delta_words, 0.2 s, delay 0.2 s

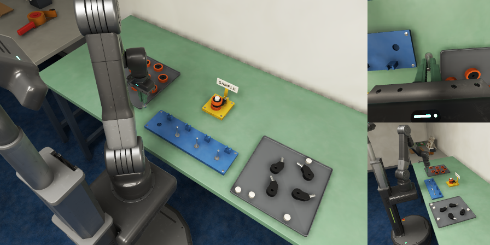R -169 880 843, 0 100 0, -81 0 58, 7. Base. Camera 982, 1 78 63, 100 -1 0

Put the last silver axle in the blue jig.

R right 60 down 4 near 63 tipaway 0 close 7 B500500500
